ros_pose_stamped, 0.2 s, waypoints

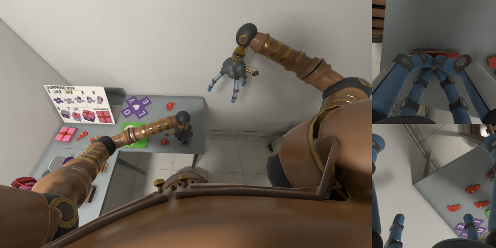R 611 -372 1129, 0 0 -100, 0 100 0, 195, tips 0 -110 179, 109 0 179, 0 109 179, -109 0 179. L 449 -66 830, 0 0 -100, 60 80 0, 7, tips 0 12 180, 13 0 179, 0 -15 180, -14 0 179. Base. Camera 101 -16 1685, 47 -9 -88, -19 -98 0
right_pose: {position: {x: 0.6108, y: -0.3718, z: 1.1289}, orientation: {x: 0.000, y: -1.000, z: -0.001, w: 0.001}}
right_gripper: {position: 0.1954}
right_thumb: {thumb_x: 0.0000, thumb_y: -0.1096, thumb_z: 0.1789}
right_index: {index_x: 0.1094, index_y: 0.0000, index_z: 0.1790}
right_middle: {middle_x: 0.0000, middle_y: 0.1094, middle_z: 0.1790}
right_ring: {ring_x: -0.1094, ring_y: 0.0000, ring_z: 0.1790}
left_pose: {position: {x: 0.4490, y: -0.0664, z: 0.8300}, orientation: {x: -0.319, y: -0.948, z: -0.001, w: 0.001}}
left_gripper: {position: 0.0070}
left_thumb: {thumb_x: 0.0000, thumb_y: 0.0121, thumb_z: 0.1797}
left_index: {index_x: 0.0132, index_y: 0.0001, index_z: 0.1789}
left_middle: {middle_x: 0.0001, middle_y: -0.0145, middle_z: 0.1801}
left_ring: {ring_x: -0.0141, ring_y: -0.0001, ring_z: 0.1792}
base: {forward: 0.0000, left: 0.0000, turn_left: 0.000}

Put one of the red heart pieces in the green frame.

right_pose: {position: {x: 0.6108, y: -0.3719, z: 1.1290}, orientation: {x: 0.000, y: -1.000, z: 0.000, w: 0.001}}
left_pose: {position: {x: 0.4494, y: -0.0660, z: 0.8512}, orientation: {x: -0.319, y: -0.948, z: -0.001, w: 0.000}}
left_gripper: {position: 0.0000}
left_thumb: {thumb_x: 0.0000, thumb_y: 0.0061, thumb_z: 0.1757}
left_index: {index_x: 0.0057, index_y: 0.0000, index_z: 0.1745}
left_middle: {middle_x: 0.0000, middle_y: -0.0036, middle_z: 0.1746}
left_ring: {ring_x: -0.0057, ring_y: 0.0000, ring_z: 0.1744}
base: {forward: 0.0001, left: 0.0001, turn_left: 0.000}
